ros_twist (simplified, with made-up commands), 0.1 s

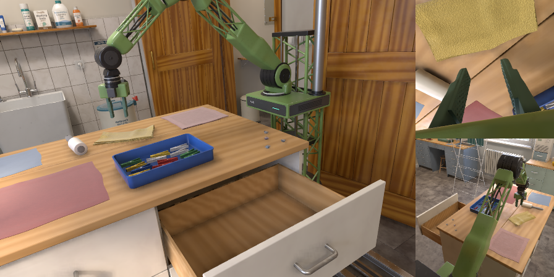R 962 47 976, 3 -3 -100, -88 48 -4, 48. Base. Camera 1147 1221 1284, -42 -83 -37, -87 48 -10

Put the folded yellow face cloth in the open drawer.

twist: {linear: {x: -0.134, y: 0.039, z: -0.093}, angular: {x: -0.11, y: -0.14, z: -0.71}}
gripper: {position: 0.048}
cmd_vel: {linear: {x: 0.000, y: 0.000}, angular: {z: 0.00}}
